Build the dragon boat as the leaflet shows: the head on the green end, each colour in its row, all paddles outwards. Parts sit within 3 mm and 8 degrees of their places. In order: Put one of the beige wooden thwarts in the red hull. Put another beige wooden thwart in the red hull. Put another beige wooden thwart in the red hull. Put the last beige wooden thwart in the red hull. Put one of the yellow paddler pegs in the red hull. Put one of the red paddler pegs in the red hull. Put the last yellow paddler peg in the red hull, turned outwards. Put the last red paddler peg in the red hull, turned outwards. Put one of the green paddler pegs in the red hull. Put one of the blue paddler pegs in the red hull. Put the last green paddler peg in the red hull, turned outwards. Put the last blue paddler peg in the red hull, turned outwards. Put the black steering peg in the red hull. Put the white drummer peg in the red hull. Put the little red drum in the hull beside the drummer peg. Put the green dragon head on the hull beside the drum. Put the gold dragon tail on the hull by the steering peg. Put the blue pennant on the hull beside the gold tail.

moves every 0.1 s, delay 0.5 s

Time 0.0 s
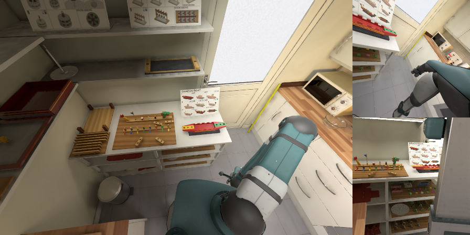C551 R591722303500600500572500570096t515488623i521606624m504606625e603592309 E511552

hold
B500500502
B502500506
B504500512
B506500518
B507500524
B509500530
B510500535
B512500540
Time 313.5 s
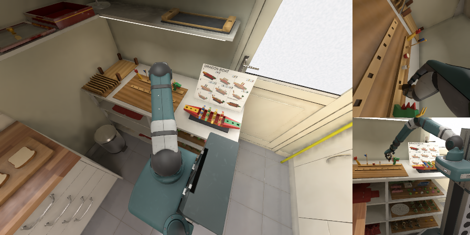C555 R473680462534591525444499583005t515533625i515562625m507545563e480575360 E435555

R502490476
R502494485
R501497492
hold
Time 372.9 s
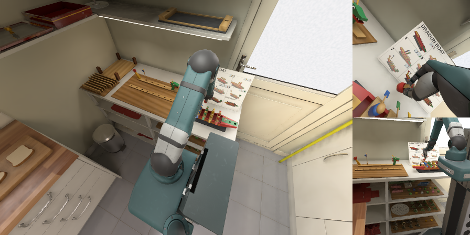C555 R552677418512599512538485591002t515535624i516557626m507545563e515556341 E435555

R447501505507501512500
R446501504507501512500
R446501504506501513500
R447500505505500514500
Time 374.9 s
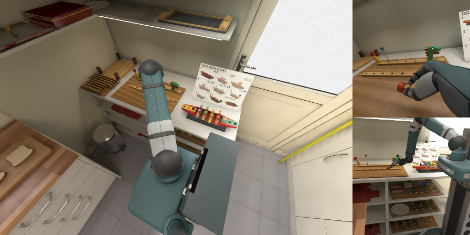C555 R445693428434562543555501584002t515535624i516557626m507545563e469579360 E435555

R500500500
B499500500
B490500500
B476500500
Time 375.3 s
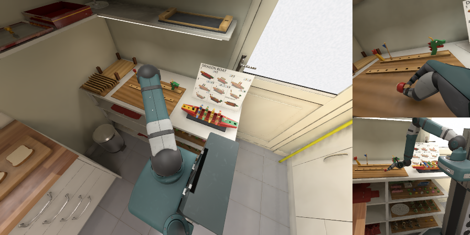C555 R441697429432559543555503584002t515535624i516557626m507545563e468582361 E435555

B462500500
B457500500
B461500500
B475500500
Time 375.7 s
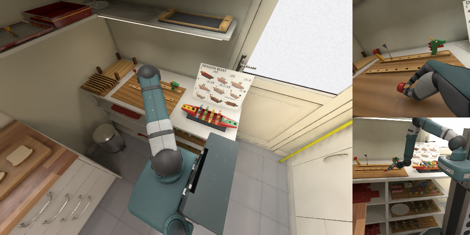C555 R441697429432559543555503584001t515535624i516557626m507545563e469582360 E435555

hold
hold
hold
hold
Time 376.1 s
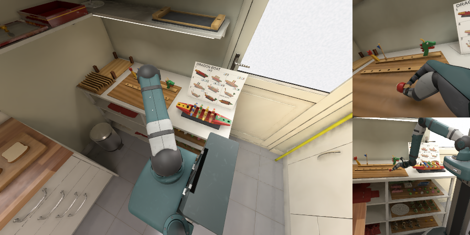C555 R441696429432559543555503584001t515535624i516557626m507545563e469582360 E435555

hold
hold
hold
hold
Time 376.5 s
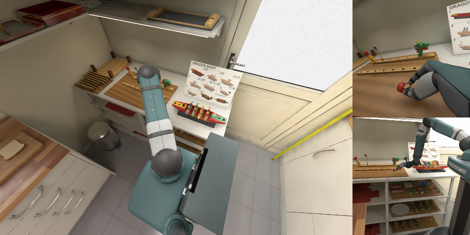C555 R441697429432559543555503584001t515535624i516557626m507545563e468582360 E435555

R505501498500501501500
R510503496499503502500
R515504494498504503500
R517506493499505503500
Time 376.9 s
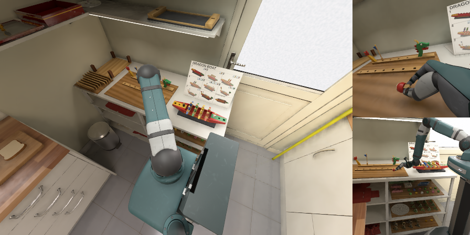C555 R441697429432559543555503584001t515535624i516557626m507545563e468582361 E435555

R514508495499504503500
R508509497
R504508499500501501500
R502507499
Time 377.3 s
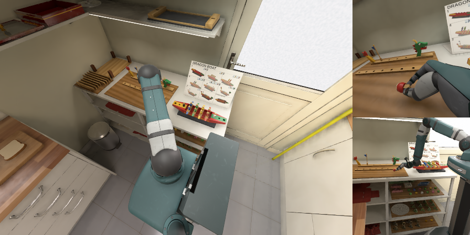C555 R444697427432558544557505582001t515535624i516557626m507545563e470582361 E435555

R501504500
hold
hold
hold
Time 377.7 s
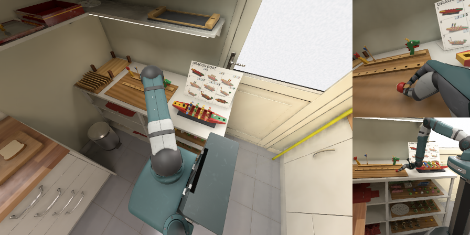C555 R449701426432557547561508579001t515535624i516557626m507545563e471585363 E435555

hold
R500500500
R500502500501499499500
R500503500
R500503500
R500502500
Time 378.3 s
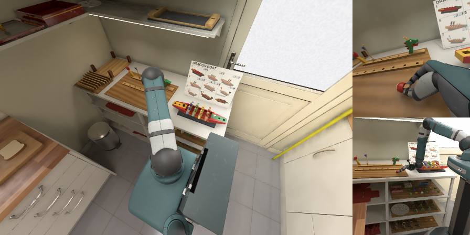C555 R449702426432556547561508579001t515535624i516557626m507545563e471586363 E435555

hold
hold
Rt502507498i501493498
Rt500502499i500498499
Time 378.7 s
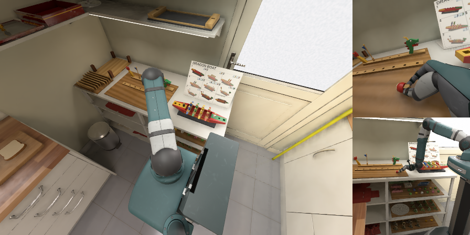C555 R449703426432556547561507579001t515535624i516557626m507545563e471587363 E435555

Rt500499500i500501500
Rt500497500i500503500
Rt500495500i500505500
Rt500495500i499506500m500499505
Rt500498500i499504500m500499504
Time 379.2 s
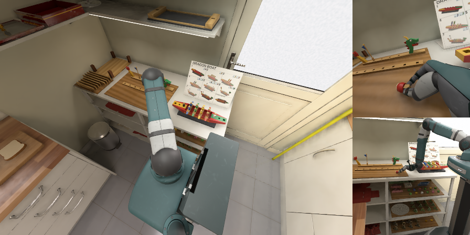C555 R449703426432556547561507579002t516535624i516558626m507545563e471587363 E435555

Rm500499507
R501500499
R505496496500501500500i500499500m500501504
R510492494500501499500m500500502
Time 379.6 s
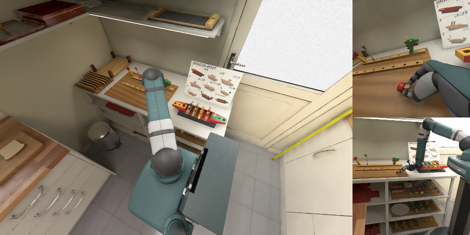C555 R449703426432556547561507579008t515531624i516562626m507545563e471587363 E435555

R511490492499500497500m499500502
R508490491497498493500m499500502
R504492491493492485500m500500502
R500492492490486478500m500500502
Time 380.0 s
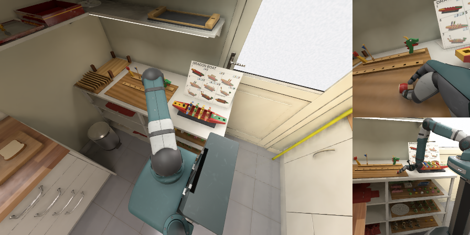C555 R449703425432557547561507579010t515529624i515565626m507543570e472587363 E435555

R497493492487481474500
R496494492486478473500
R494494493486476475500
R494495493486474477500
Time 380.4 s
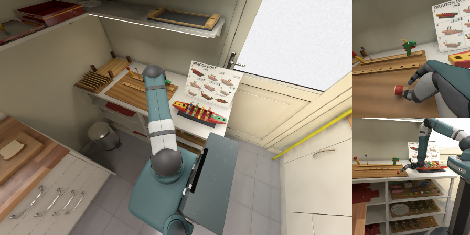C555 R454700422436564544560504580010t515530624i515564626m506544573e474579361 E435555

R494496493486473478500
R493497494486472480500
R492498493485471482500
R492498493485469483500
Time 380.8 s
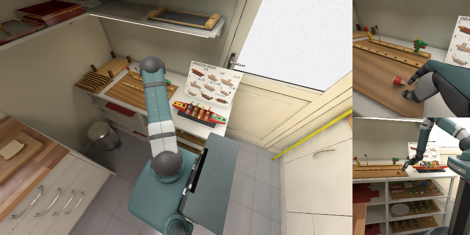C555 R453698417458590514535502594009t515530624i515564626m506544574e474567354 E435555

R493499493485468485500
R493500492485468487500
R492500491485468489500
R492500491485468490500
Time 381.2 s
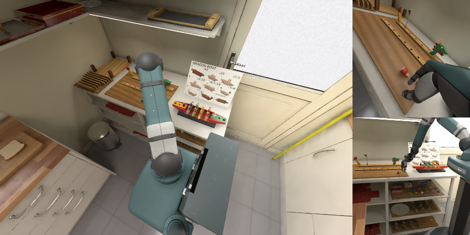C555 R452697413489598483497517598009t515530624i515564626m506544574e471564352 E435555

R493500491484467492500
R494500491484467493500
R494500491483467495500
R494500490482467497500
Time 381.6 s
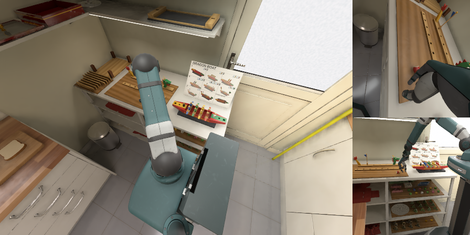C555 R450696409524590464459542581009t515530624i515564626m506544574e467568353 E435555

R494500490482468498500
R495500490481468500500
R496500490480468501500
R496500490480469503500
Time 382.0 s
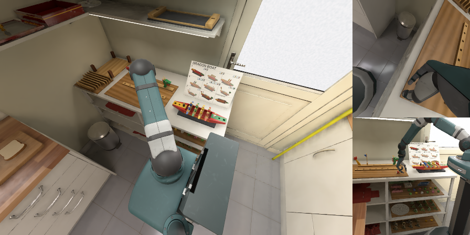C555 R448696405552577464434563541009t515530624i515564626m506544574e462576356 E435555

R496500490479470504500
R496499490478471506500
R496499490477472507500
R496499490476473508500
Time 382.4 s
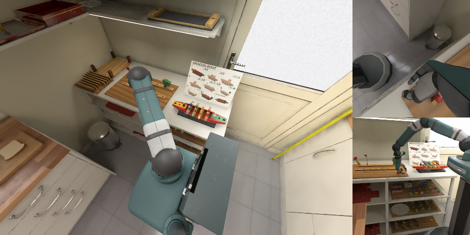C555 R447695401569568474428568487009t515530624i515564626m506544574e457586359 E435555

R497499490476475509500
R497499491477478509500
R497499493480483508500
R498499494484487507500
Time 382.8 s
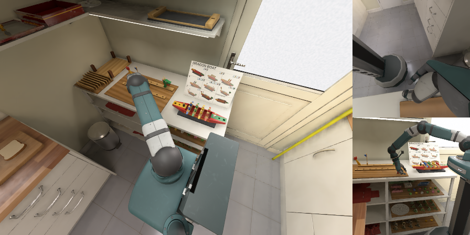C555 R445695397573567485441550437009t515530624i515564626m506544574e452597360 E435555

R499500496489492505500
R499500497494495503500
R499500499497498501500
hold
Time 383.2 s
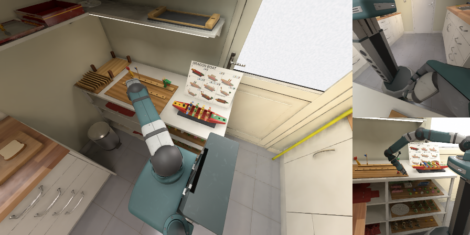C555 R444694393568572486465516408009t515530624i515564626m506544574e450609360 E435555

hold
hold
B504500500
B514500500
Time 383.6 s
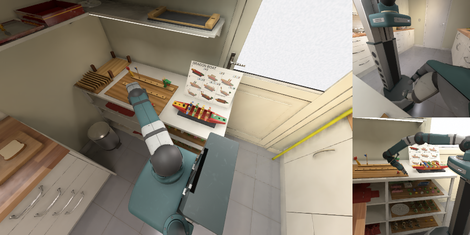C555 R443694392564575483475500403009t515530624i515564626m506544574e449613360 E435555

B529500500
B543500501
B553500501
B557500501
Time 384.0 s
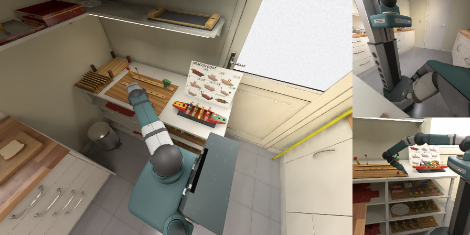C555 R443694392564575483475500403009t515530624i515564626m506544574e448614360 E435555

B556500501
B551500501
B541500501
B528500501
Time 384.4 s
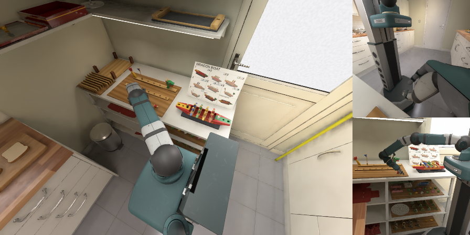C555 R443694392564575483475500403009t515530624i515564626m506544574e446614361 E435555

R502499499 B512500500
hold
hold
hold
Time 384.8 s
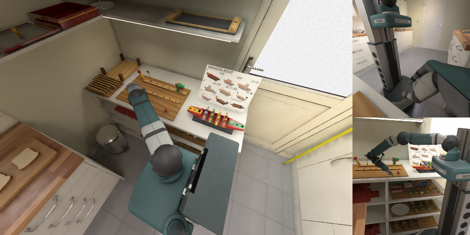C555 R443694392565574483475500403009t515530624i515564626m506544574e448614360 E435555

hold
hold
hold
R507499505501501502500t500490500i500510499
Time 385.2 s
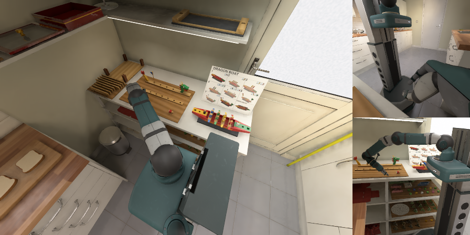C555 R443694392564575483475500403009t515530624i515564626m506544574e449614360 E435555

R516497511501502504500
R529495520502504507500i500508500
R538493527504505509500t500497500
R543492530505505510500
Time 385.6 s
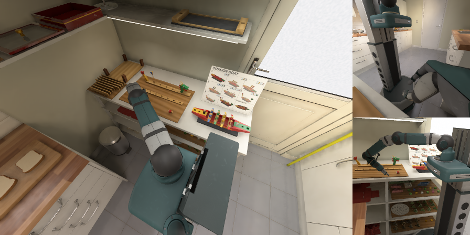C555 R443694392565575483475500403009t515530624i515564626m506544574e449614360 E435555

R543492529505504510500
R538493526505503509500
R531496521505503507500
R523501514504502504500
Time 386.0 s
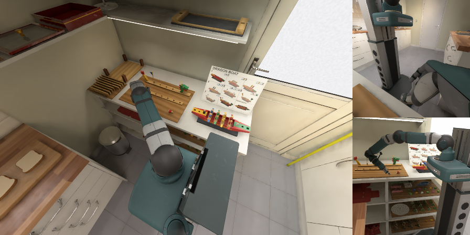C555 R452693398558580482471500404023t515520624i515573625m506544574e458610364 E435555

R515506508502502502500
R508509503501501501500
R504508500
R501505499
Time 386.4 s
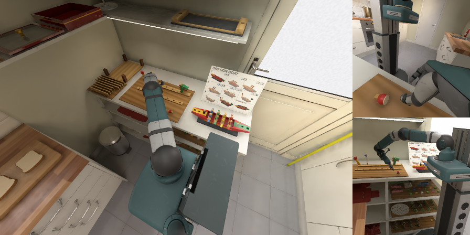C555 R470690410545588485465502407024t515520624i515574626m506544574e471607367 E435555

hold
hold
hold
R505506498500501500500
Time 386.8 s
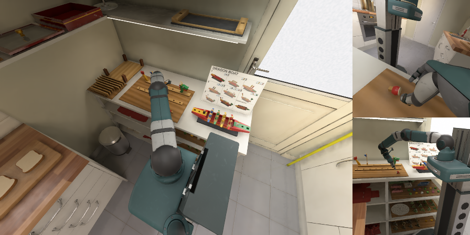C555 R476693413541590487462504408024t515520624i515574626m506544574e475609368 E435555

R510513496500502500500
R512518495500502500500
R511520496500502500500
R508516497
